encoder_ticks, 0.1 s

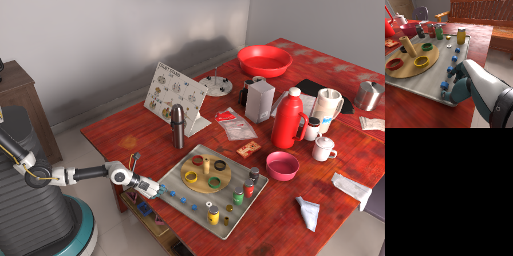R joints 19 26 63 2 -34 84, 581 -507 31, 59 24 -77, 37 -93 0, 26, tips 15 19 124, 15 75 125, 6 44 74, -10 40 66, -22 39 59. Torso joints 341. Base. Camera 243 -1341 1124, 40 66 -64, 85 -52 0
2266,2347,2765,2067,1664,3007,26,15,19,124,15,75,125,6,44,74,-10,40,66,-22,39,59,341,0,0,2048

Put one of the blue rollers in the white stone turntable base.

2277,2339,2742,2058,1676,3008,25,15,19,124,15,75,125,6,44,74,-10,41,66,-22,39,59,341,0,0,2048
